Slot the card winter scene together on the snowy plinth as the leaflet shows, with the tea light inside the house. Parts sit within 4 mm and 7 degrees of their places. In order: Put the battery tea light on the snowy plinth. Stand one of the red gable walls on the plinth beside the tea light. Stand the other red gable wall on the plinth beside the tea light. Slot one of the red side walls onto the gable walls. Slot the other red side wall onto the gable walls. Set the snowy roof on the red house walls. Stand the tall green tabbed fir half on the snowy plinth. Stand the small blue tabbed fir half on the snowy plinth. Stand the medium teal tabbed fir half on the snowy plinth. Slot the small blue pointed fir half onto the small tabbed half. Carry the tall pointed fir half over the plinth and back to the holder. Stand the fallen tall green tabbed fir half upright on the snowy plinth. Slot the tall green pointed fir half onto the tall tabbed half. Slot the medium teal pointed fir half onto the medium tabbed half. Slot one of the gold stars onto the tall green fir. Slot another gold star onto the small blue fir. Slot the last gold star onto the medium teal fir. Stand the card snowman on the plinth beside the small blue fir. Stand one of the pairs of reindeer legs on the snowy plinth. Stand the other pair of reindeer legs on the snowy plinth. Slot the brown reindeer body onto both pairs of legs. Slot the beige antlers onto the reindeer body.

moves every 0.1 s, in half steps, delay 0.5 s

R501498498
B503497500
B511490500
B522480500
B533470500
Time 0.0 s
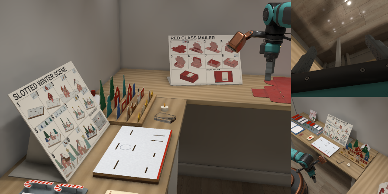C520 R622581550500600500456500410110

R500498500 B542462501
B547458501
B549456501
B547458500
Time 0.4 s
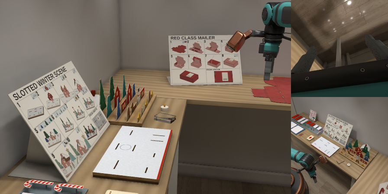C520 R621581552500600500456500410110

B542462500
B534469500
B524478500
B513488500
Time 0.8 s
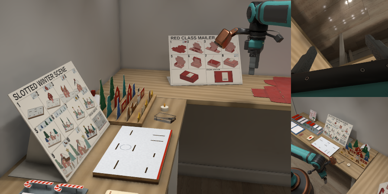C520 R612581574500600500456500410110

hold
hold
hold
hold
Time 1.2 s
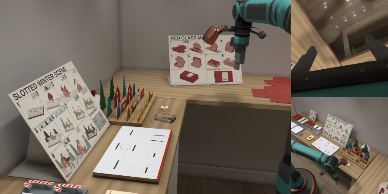C520 R605581592500600500456500410110

hold
hold
hold
R474510497500512500460
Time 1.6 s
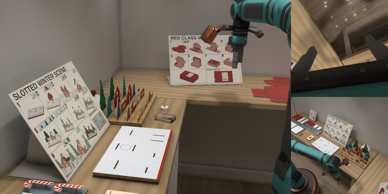C520 R604581595500600500456500410110

R446522498500524500460
R414538499500538500460
R399546498500544500460
R390550498502548501475
R387550499502550501500
